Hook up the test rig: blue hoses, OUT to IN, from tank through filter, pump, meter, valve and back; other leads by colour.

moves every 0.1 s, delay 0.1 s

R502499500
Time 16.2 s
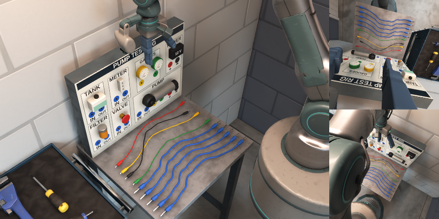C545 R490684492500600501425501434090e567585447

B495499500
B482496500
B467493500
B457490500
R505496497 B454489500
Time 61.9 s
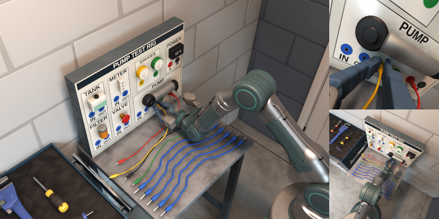C545 R491773536432508573570479568009e572687458

R497499503
R501498500500500500510
R503498499500500500507
R504498500
R506497497
R509495492
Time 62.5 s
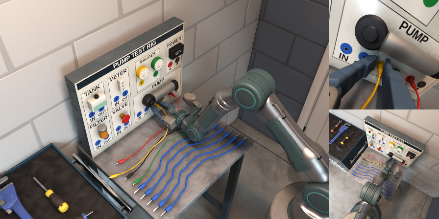C545 R491773536432508573570479568019e572686457

R515493484500503501500
R521491479501506501500
R525488476501513501500
R529488476501520501512
R533491476502524500500
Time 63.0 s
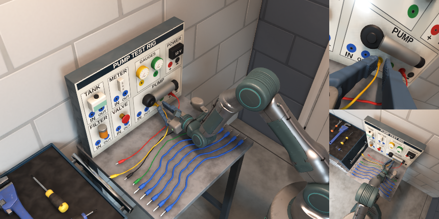C545 R500770527439507579577479561016e573680451

R536495479502526498519
R537499485502527498500
R537501491502528499503
R535503498501528500500
R533504503500528500500
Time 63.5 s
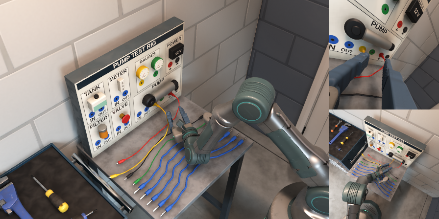C545 R520768518486504599596476515038e565680436

R530504507499528502500
R528505509499528504500
R526506510498528505500
R525506511497527506500
R524506511496526507500
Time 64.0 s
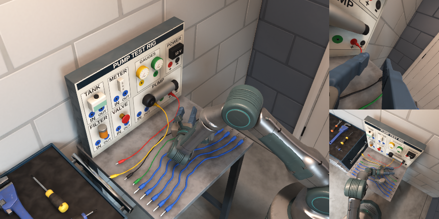C545 R534771522532507595593481470038e560687439

R523508510495526508500
R521509509495525509500
R520510509494523509500
R517514508494519508500
R513516505496514506500
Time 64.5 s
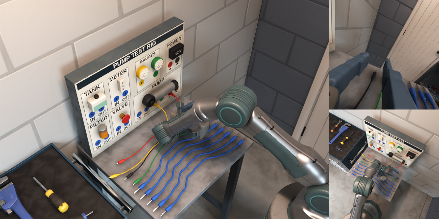C545 R545776527569523569572488431038e559695449

R507515502498508504500
R503509501
R501504500
hold
hold
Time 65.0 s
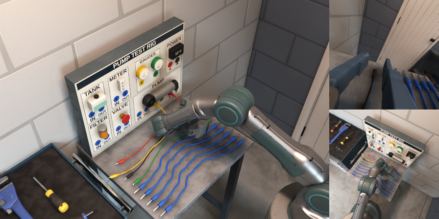C545 R548783529576530557562489422038e558700453

hold
hold
R499502502500500500479
R497505504
R497508504
R499510503
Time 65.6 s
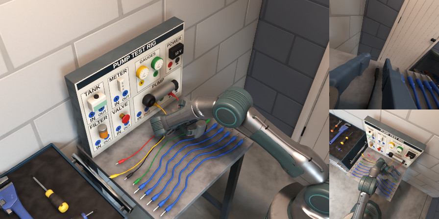C545 R547785530576530557562489422027e557702454

R500510501
R501510500500499500500
R501507500
R501504500
R501503500
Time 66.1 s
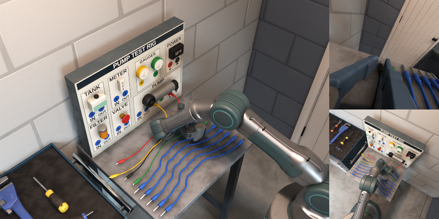C545 R546789531576529558563490423017e556706455

R501503500499500500483
hold
hold
hold
hold
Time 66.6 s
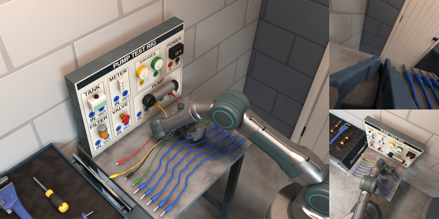C545 R546790532576530558563490423010e556706455

hold
R502497497500499499500
R502492498500497499500
R501486500502490496500
R500482502503483494500
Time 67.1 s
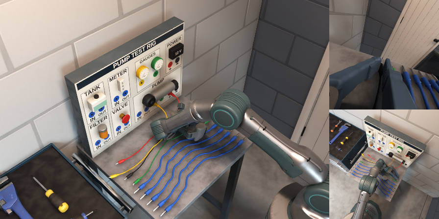C545 R546788531574528561566490425009e556705455

R498481503502478493500
R497482505501476493500
R496484507501476494500
R494486509500476495500
R491487511499476496500
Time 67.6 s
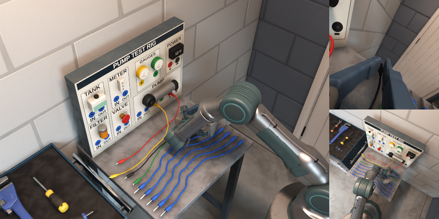C545 R544779534545518588589482459009e561691448

R489488513499475497500
R488489515498475497500
R487489517498475498500
R485490518497475498500
R484490519497475498500
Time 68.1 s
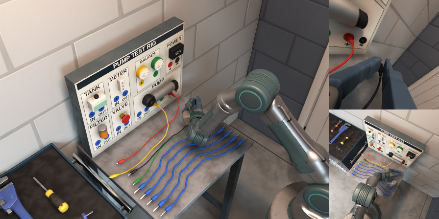C545 R536773543497520598596475508009e575678450

R483491519497475497500
R484492518498476497500
R485497517499478497500
R485501516500479498500
R484503515500484499500
